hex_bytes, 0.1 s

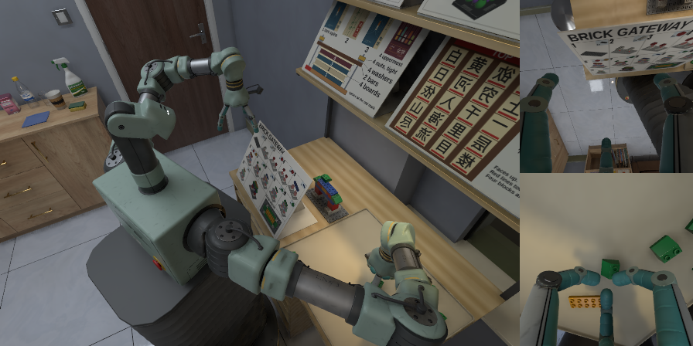R 310 892 402, 0 100 1, 39 1 -92, 20, tips 0 -18 133, 16 9 132, -15 9 133. L -124 607 911, 0 100 0, 76 0 -65, 142, tips 0 82 147, 71 -41 147, -71 -41 147. Base. Camera 944, -5 70 71, 100 8 0

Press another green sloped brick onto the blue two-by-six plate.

7FD815830800800800DC6800800800800800800800800800800800800800800800000800800800800800800800800800800800800
